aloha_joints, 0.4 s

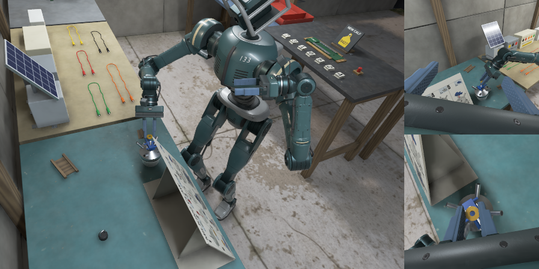R joints 49 32 -49 107 -124 73 4, 516 -54 149, 39 49 -77, 78 -62 0, 23. L joints 42 43 21 140 -86 87 -5, 351 198 466, 64 -74 -21, -76 -56 -33, 110. Torso joints 401. Base. Camera 1022 602 983, -57 -44 -70, -69 71 12
[0.734, 0.745, 0.362, 2.441, -1.509, 1.525, -0.091, 1.00, 0.852, 0.561, -0.863, 1.863, -2.156, 1.273, 0.077, 0.21, 0.401, 0.000, 0.000, 0.000]

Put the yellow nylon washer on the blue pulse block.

[0.734, 0.745, 0.362, 2.441, -1.509, 1.525, -0.091, 1.00, 0.853, 0.521, -0.885, 1.820, -2.188, 1.253, 0.076, 0.15, 0.401, 0.000, 0.000, 0.000]
